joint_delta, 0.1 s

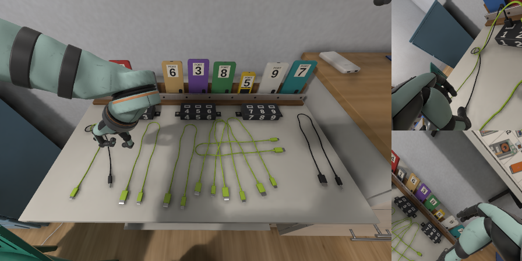R joints 141 77 -71 102 -124 122 -165, 496 -190 396, 0 0 -100, 100 0 0, 81, tips 13 -10 103, 18 89 104, 3 90 105. L joints 138 53 -120 116 -111 111 -57, 469 199 85, -9 0 -100, -8 -100 0, 14, tips 14 -20 90, 14 -58 91, 6 -36 62. Torso joints 119. Base. Head 0 33. Camera 240 -1 433, 63 0 -77, 0 -100 0

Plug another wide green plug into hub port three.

L471482505493573525422501t500500500i500500500m500500500 B500500500
